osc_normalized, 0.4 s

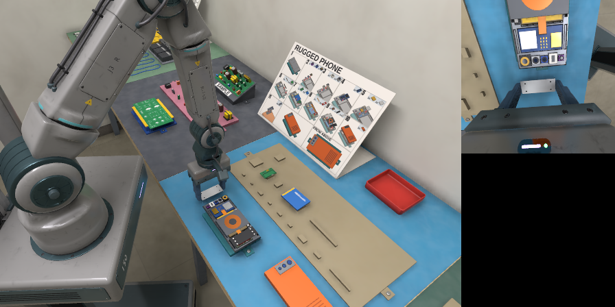R 343 208 824, 0 0 -100, -86 -50 0, 70. Base. Camera 380 -394 1523, 3 74 -68, 100 -4 0

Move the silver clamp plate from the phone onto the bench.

[-0.001, -0.001, -0.052, 0.000, 0.000, 0.000, -0.10, 0.000, 0.000, 0.000]
